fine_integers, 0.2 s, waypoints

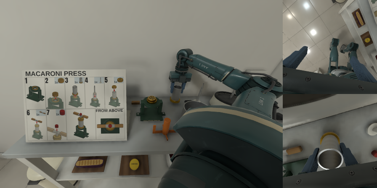R 297 -578 89, -1 0 -100, -71 -70 0, 51. L 323 262 310, 0 0 -100, 0 -100 0, 110. Base. Head -45 32. Camera 93 -64 385, 60 -60 -53, -71 -71 0
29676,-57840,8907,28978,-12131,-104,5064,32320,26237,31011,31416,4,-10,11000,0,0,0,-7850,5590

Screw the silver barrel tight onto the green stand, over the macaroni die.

29764,-57105,13420,29862,-9690,-29,4076,32303,26295,31002,31409,5,-5,11000,13,-3,2,-7845,5589
